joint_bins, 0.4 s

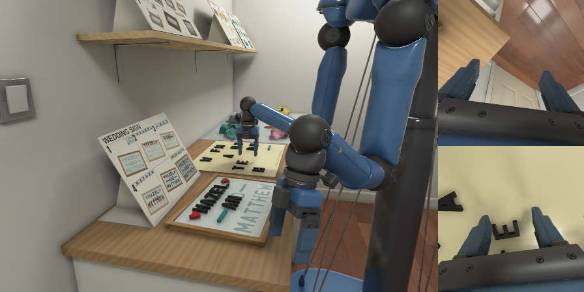R joints 24 -1 115 0 -114 -96, 385 -348 49, 0 1 -100, -95 31 1, 63. L joints 37 0 124 0 -112 -19, 374 435 108, 17 12 -98, -30 95 6, 94. Torso joints 677. Base. Camera 501 944 463, 1 -96 -28, -100 -1 -2

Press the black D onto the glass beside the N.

180 146 107 128 131 74 172 128 128 128 128 128 128 255 128 128 128 128
